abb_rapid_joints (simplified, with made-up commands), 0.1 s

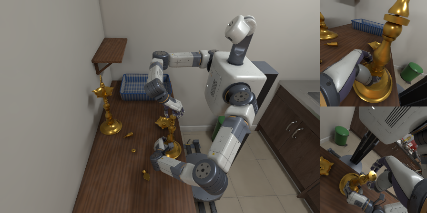R joints 91 -4 -87 82 127 -98 -96, 350 109 1097, 0 0 -100, -100 -9 0, 41, tips 15 19 124, 24 75 126, 6 74 125, -10 41 66, -21 39 59. L joints 59 52 -104 92 -28 44 123, 353 111 850, -63 -45 -64, -50 86 -11, 40, tips 15 -18 124, 23 -77 125, 7 -70 125, -10 -43 56, -22 -42 51. Torso joints 768. Base. Camera 476 770 1721, -6 -76 -64, -100 5 4
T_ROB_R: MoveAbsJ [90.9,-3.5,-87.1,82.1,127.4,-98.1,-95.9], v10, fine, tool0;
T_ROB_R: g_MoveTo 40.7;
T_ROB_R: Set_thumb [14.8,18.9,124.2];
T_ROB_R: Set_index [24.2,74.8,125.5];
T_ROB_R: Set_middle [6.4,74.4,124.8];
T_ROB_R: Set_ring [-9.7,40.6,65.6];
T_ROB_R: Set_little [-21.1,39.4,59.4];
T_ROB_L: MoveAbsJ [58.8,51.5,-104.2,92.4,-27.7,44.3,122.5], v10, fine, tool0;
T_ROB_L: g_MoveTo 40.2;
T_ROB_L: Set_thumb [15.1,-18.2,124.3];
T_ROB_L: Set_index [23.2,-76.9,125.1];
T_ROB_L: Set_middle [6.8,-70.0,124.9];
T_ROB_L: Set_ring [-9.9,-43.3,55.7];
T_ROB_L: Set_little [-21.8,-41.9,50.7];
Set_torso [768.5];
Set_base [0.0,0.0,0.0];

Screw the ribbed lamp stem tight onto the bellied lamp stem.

T_ROB_R: MoveAbsJ [94.8,-9.8,-91.4,78.1,127.3,-107.2,-116.1], v300, fine, tool0;
T_ROB_R: g_MoveTo 40.1;
T_ROB_R: Set_thumb [14.5,18.5,123.5];
T_ROB_R: Set_index [24.2,74.9,125.5];
T_ROB_R: Set_ring [-9.7,40.7,65.0];
T_ROB_R: Set_little [-21.7,39.5,58.9];
T_ROB_L: MoveAbsJ [59.2,51.3,-104.6,92.4,-28.0,44.0,123.3], v30, fine, tool0;
T_ROB_L: g_MoveTo 25.3;
T_ROB_L: Set_thumb [20.0,-51.3,115.4];
T_ROB_L: Set_index [22.0,-58.5,121.0];
T_ROB_L: Set_middle [5.3,-54.7,119.5];
T_ROB_L: Set_ring [-10.1,-43.5,55.5];
T_ROB_L: Set_little [-21.1,-41.1,51.4];
Set_torso [769.4];
Set_base [0.0,0.1,0.0];
